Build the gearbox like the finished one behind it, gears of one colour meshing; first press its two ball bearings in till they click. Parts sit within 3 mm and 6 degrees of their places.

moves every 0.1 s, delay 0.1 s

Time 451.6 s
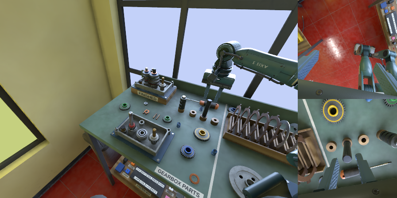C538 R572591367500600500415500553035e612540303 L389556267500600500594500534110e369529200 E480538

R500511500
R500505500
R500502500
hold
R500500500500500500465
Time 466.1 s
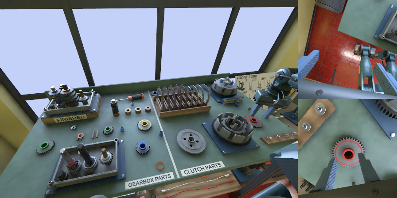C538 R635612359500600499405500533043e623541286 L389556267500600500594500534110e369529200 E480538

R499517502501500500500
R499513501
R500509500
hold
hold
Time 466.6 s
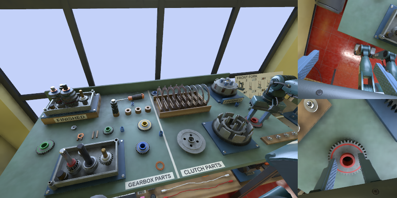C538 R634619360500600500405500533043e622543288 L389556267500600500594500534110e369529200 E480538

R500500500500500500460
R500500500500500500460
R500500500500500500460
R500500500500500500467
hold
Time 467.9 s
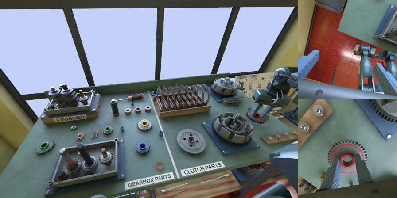C538 R632607359500600500405500531029e623541286 L389556267500600500594500534110e369529200 E480538

R460467489500490500500
R453477487500488500500
R449484487500486500500
R447490487500486500500
R447494486499486501500
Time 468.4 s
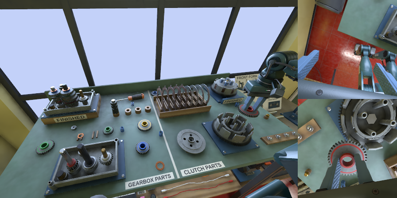C538 R609593353501600501401501510029e626539280 L389556267500600500594500534110e369529200 E480538

R447495486499486501500
R446495486500486500500
R446495487500486500500
R447495487500486500500
R448494487500486501500
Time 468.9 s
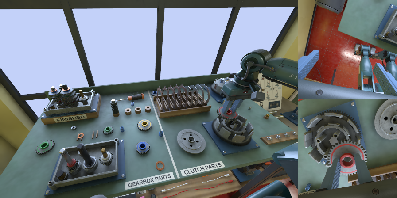C538 R581591346501600500401501485029e624539284 L389556267500600500594500534110e369529200 E480538

R448494486500486501500
R447494486499487500500e485499528 Le500501500
R447494487500487500500
R448494487500486500500
R448495486500486500500
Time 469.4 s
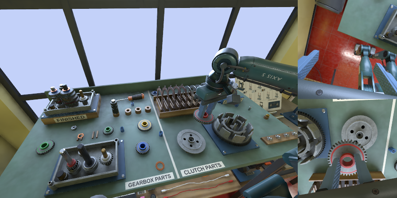C538 R553588340500600501408500461029e617540297 L389556267500600500594500534110e369529200 E480538

R448494487500486500500
R448494487500486500500
R448494487500487500500e462497534
R447494487500487500500e458496532
R447494487500486500500e455495529 Le500501500
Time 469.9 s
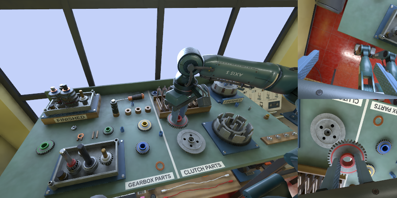C538 R525586333501600500421501439029e600540315 L389556267500600500594500534110e369529200 E480538

R448494486500486501500e452496525
R448494486500486501500e450497522
R448494487500486500500e449495518
R448495487500487500500
R448494487500487500500
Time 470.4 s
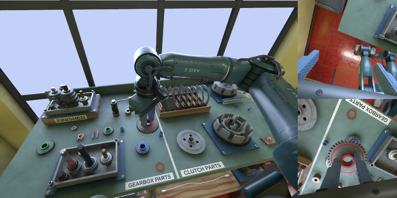C538 R497583326501600500439501421029e574538329 L389557267500600500594500534110e369529200 E480538

R447492487500486501500
R448494487500486501500
R448494487500486500500
R450494488500487500500
R460495490500490501500
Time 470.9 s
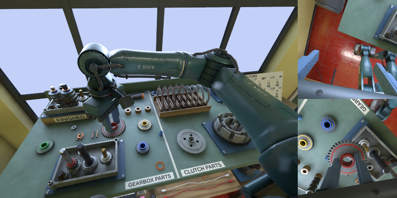C538 R469580319501600500461500408029e545535331 L389556267500600500594500534110e369529200 E480538

R472497493500493501500
R486498497
R496498499500499500500
R500499500
hold
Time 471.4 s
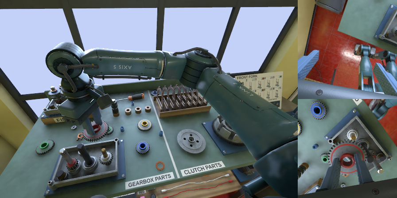C538 R459579316500600500469500405029e532534329 L389556267500600500594500534110e369529200 E480538

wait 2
R493500494
R485500487
R480501482
R480501482
R483502484
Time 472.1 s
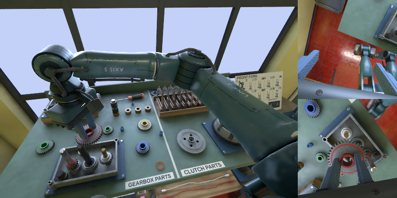C538 R454579312500600500469500405029e527534327 L389556267500600500594500534110e369529200 E480538

R486504488
R492507493
R497509497
R500510500
R501512501
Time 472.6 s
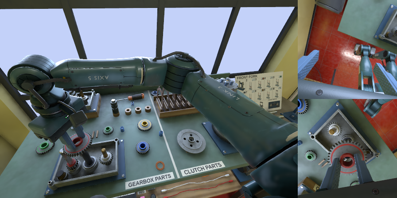C538 R448583306500600500469500405029e520535325 L389556267500600500594500534110e369529200 E480538

R500518501
R500526500
R500531500
R500533500
R500533501
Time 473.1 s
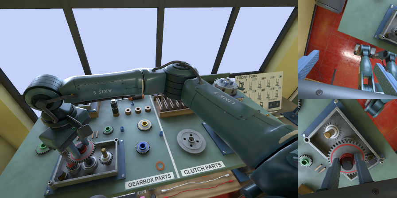C538 R448594306500600500469500405029e520541325 L389556267500600500594500534110e369529200 E480538

R500530501
R500522500
R500513500
R500506500
hold
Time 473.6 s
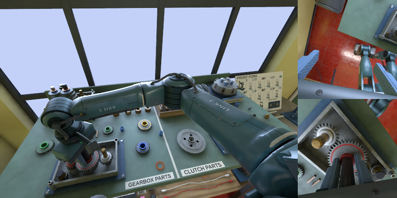C538 R448608306500600500469500405029e521548324 L389556267500600500594500534110e369529201 E480538

hold
R500499500
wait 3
R500500500500500500510
hold
hold
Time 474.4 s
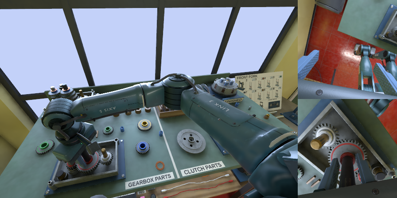C538 R448608306500600500469500405038e521548325 L389556267500600500594500534110e369529201 E480538

hold
R500496500
R500485500
R500472500501499500500
R500460500
R501452502500500500505
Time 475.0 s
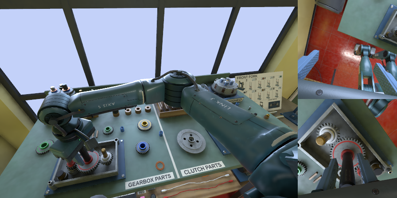C538 R448602306500600500470500405039e521545325 L389556267500600500594500534110e369529200 E480538

R505451505
R514462513500498500500
R525482524500496500500
R532502533500495500500
R534515536500495500500
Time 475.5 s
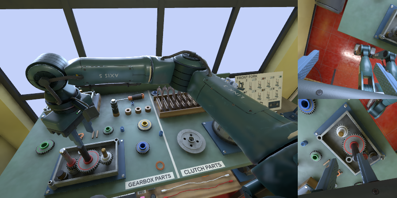C538 R453582312500600501473500404040e527535327 L389556267500600500594500534110e369529201 E480538

R534521535500495500500
R533523533500495499500
R533523534500496499500
R532523533500496500500
R533523534500495500500
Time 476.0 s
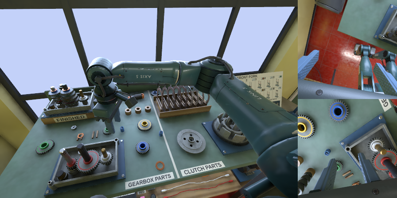C538 R471592330500600500481500402044e547541332 L389556267500600500594500534110e369529200 E480538

R533523533500495500500
R532523534500496500500
R531523533500496500500
R529520531500496500500
R523516524500496500500
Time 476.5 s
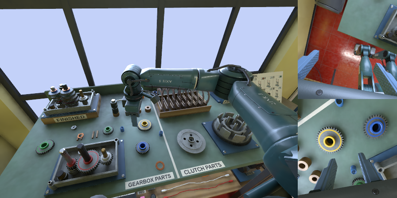C538 R489605348500600500489500401044e562546331 L389556267500600500594500534110e369529200 E480538

R515510515
R507505507
hold
hold
hold
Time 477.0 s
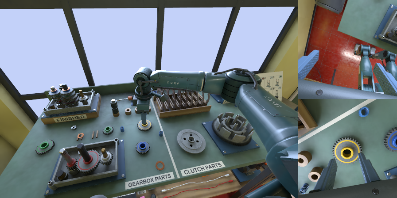C538 R496610355500600500493500400044e567548330 L389556267500600500594500534110e369529200 E480538

hold
R499499499
hold
R499500499
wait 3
R500508501
R500517502
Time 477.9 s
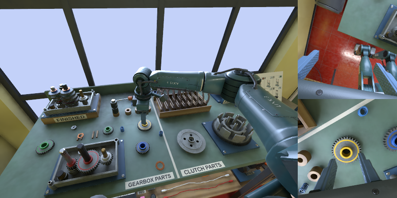C538 R496610355500600500493500400044e567548330 L389556267500600500594500534110e369529201 E480538

R501520501
R501518501
R500514500
R500509500
R500504500
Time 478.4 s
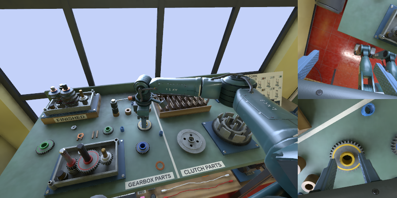C538 R496618355500600500493500400044e566552330 L389556267500600500594500534110e369529201 E480538

hold
hold
R500500500500500500460
R500500500500500500460
R500500500500500500460
R500500500500500500467
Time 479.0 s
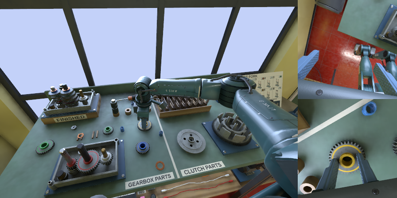C538 R496619355500600500493500400033e566553330 L389556267500600500594500534110e369529201 E480538

hold
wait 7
R500487500
R499473498
R492460491
R483456482
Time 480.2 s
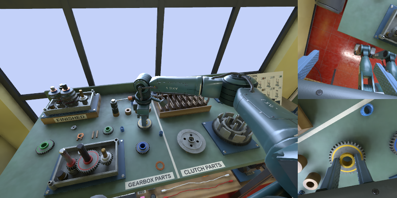C538 R495612355500600500493500400029e566549330 L389556267500600500594500534110e369529200 E480538

R473461472500499500500
R468470465500499499500
R466475462
R465475463
R465476463
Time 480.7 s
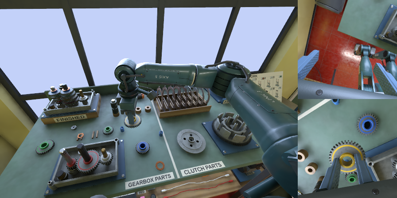C538 R482596340501600500494500400029e556543332 L389556267500600500594500534110e369529200 E480538

R465475463
R465475462500499500500
R466476464
R473481471
R481487479
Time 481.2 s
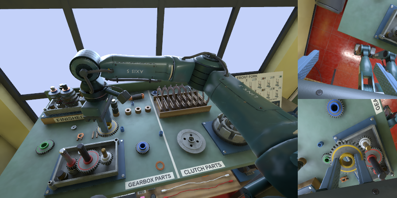C538 R463583321501600500494500400029e537537330 L389556267500600500594500534110e369529201 E480538

R490493489
hold
hold
hold
R500499500
R498499499
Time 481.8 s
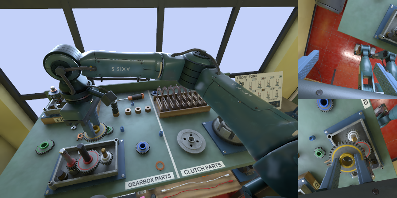C538 R458580315500600500494500400029e531535329 L389556267500600500594500534110e369529200 E480538

R492500493
R485501487
R480501483
R479502482
R484504486
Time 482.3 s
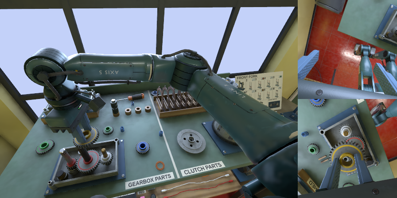C538 R451580310501600500494500400029e525534327 L389556267500600500594500534110e369529200 E480538

R490507491500500501500
R496509496
R499511499
R500512500
R500515500
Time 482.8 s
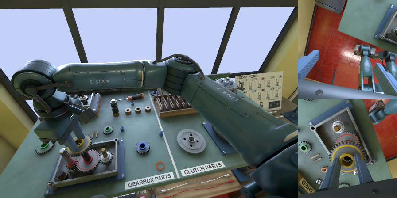C538 R447585306500600500494500400029e520536325 L389556267500600500594500534110e369529201 E480538

R500523500
R500531501
R500534500
R500531500
R500523501
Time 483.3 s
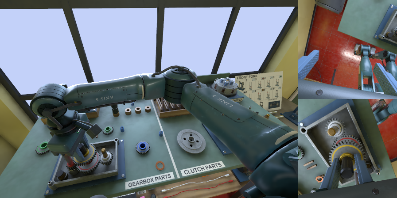C538 R448600306500600500494500400029e521543325 L389556267500600500594500534110e369529200 E480538

R500514500
R500506500
R500502500
hold
hold
R500499500
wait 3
R500500500500500500510
hold
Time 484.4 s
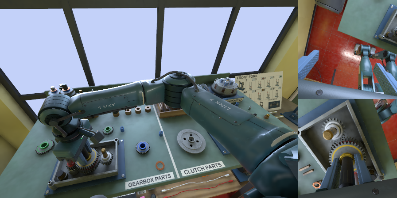C538 R447605306500600500494500400029e521547325 L389556267500600500594500534110e369529200 E480538

hold
hold
R500496500
R500485500
R500471500
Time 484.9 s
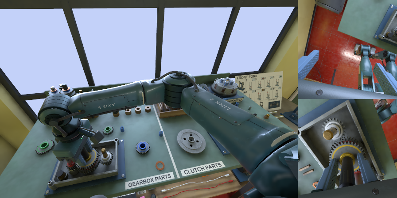C538 R447604306500600500494500400039e521546325 L389556267500600500594500534110e369529200 E480538

R500458500
R506453501500500500497
R521461506
R536475512
R546490516
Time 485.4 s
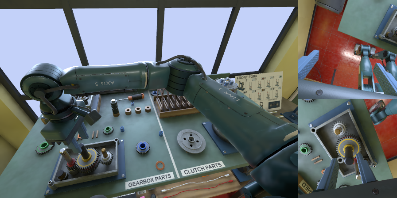C538 R451585307499600500494500400036e524536326 L389556267500600500594500534110e369529201 E480538

R550499517
R552503517
R552503517
R552502518500499499500
R552502518
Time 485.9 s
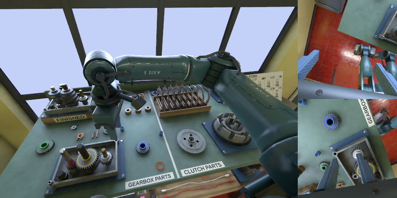C538 R477583316499600500494500400036e551537332 L389556267500600500594500534110e369529200 E480538

R552503517
R552503517
R551502517
R551502517
R552503518
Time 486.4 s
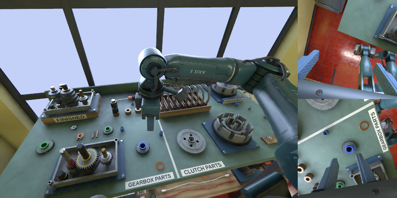C538 R505584325500600500495500400036e579539327 L389556267500600500594500534110e369529200 E480538

R552503518
R551502517
R551502517
R551502518
R552502518
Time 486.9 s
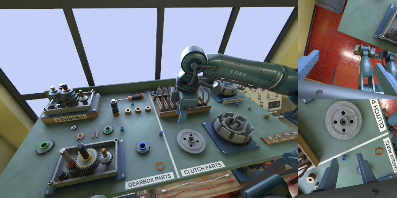C538 R532585334500600500495500400036e604541312 L389556267500600500594500534110e369529200 E480538

R552503518500499500500
R551503518
R551502518
R552502518
R552502518
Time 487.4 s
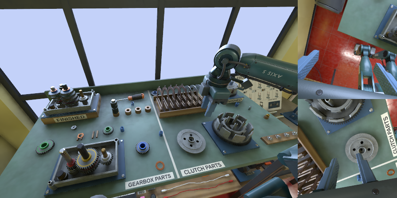C538 R560587344499600500496500400036e618541296 L389556267500600500594500534110e369529200 E480538

R552502517
R551503517
R551503518
R551502518
R551502518
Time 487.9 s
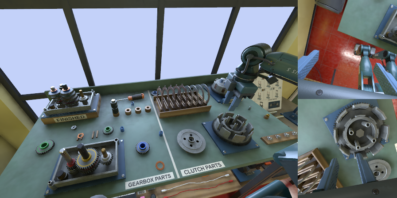C538 R588588353499600500496500400036e623540287 L389556267500600500594500534110e369529201 E480538

R552502518
R552502518
R551503518
R551503518500499500500
R550502518
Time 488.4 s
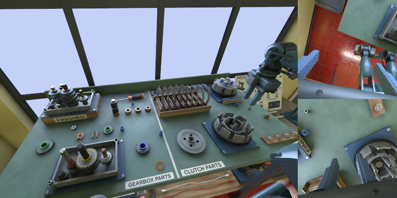C538 R616589362500600500496500400036e623540287 L389556267500600500594500534110e369529201 E480538

R546502517e489499521 Le500501500
R536502514
R524500510
hold
R502500502
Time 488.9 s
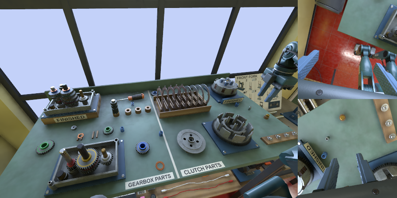C538 R637590369499600500497500400036e617540297 L389556267500600500594500534110e369529201 E480538

hold
hold
B500499501
B498497505
B496493511
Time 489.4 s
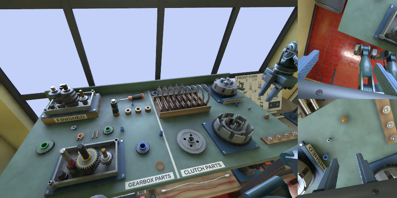C538 R638590370500600500497500400036e617540297 L389556267500600500594500534110e369529201 E480538

B493488518
R501500500 B490483525
B488479531
B486475537
B485472542
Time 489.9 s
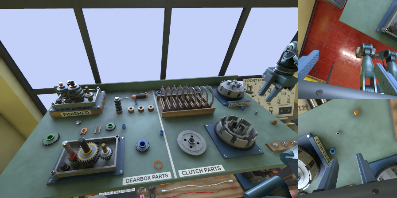C538 R638590370500600500497500400036e617540296 L389556267500600500594500534110e368529203 E480538

B483469546
R500500500 B482466550
B481464553
B480462556
B479461558
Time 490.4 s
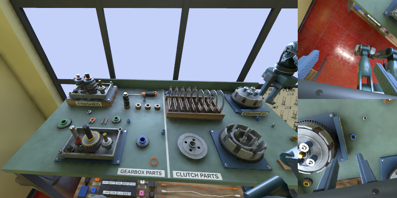C538 R638590370500600500497500400036e616540296 L389556267500600500594500534110e367529204 E480538

B479460559
B479460559
B479460558
B480461557
B481463555
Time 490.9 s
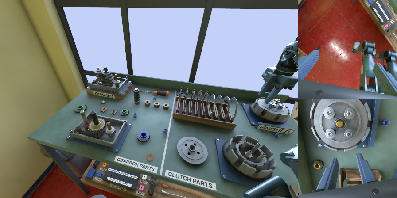C538 R638590370500600500497500400036e616540296 L389556267500600500594500534110e366529204 E480538

B482466552
B483468548
B484471543
B486474538
B488478532
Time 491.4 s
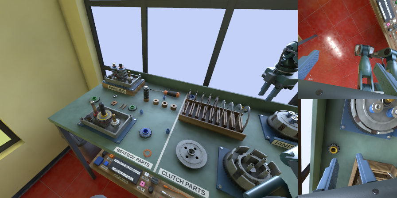C538 R638590370500600500497500400036e616540296 L389556267500600500594500534110e367529203 E480538

B490482527
B492487521
B494491514
B497495507
hold
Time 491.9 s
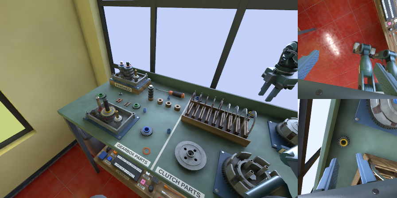C538 R638590370500600500497500400036e617540297 L389556267500600500594500534110e369529201 E480538

hold
hold
hold
hold
R499511501
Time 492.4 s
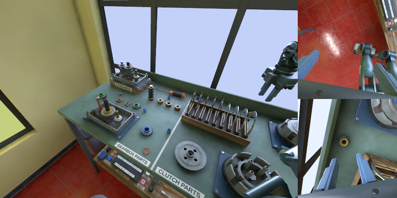C538 R638590370500600500497500400036e617540298 L389556267500600500594500534110e369529201 E480538

R499522501
R499534502
R498540502
R498536502
R499525501
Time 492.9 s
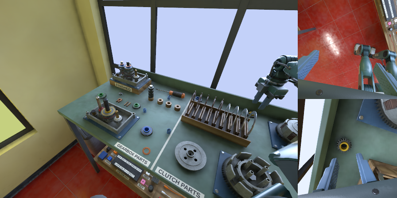C538 R637605370500600500497500400036e616543298 L389556267500600500594500534110e369529201 E480538

R500512500
R500504500
hold
hold
R504507502
R508514504
